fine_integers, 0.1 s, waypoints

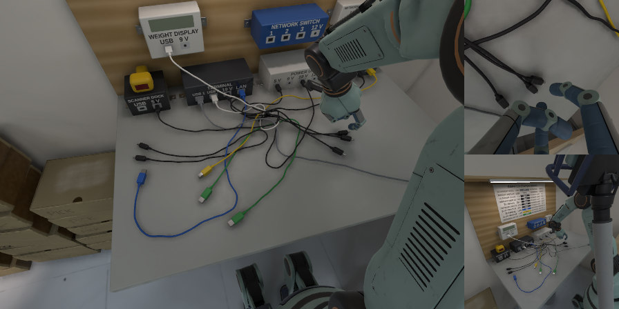R 385 -218 905, -4 -49 -87, -7 -87 49, 31, tips 0 29 102, 19 11 147, -18 10 146. Base. Head -15 56. Camera 55 192 1371, 54 -14 -83, -26 -97 0
38461,-21791,90512,26222,-1074,-347,3138,0,2859,10234,1855,1115,14700,-1819,1015,14618,0,0,0,-2594,9763

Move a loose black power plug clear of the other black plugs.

38466,-22160,90216,26227,-1053,-356,3151,0,2856,10199,1838,1097,14695,-1877,1026,14629,-60,24,-3,-2563,9739
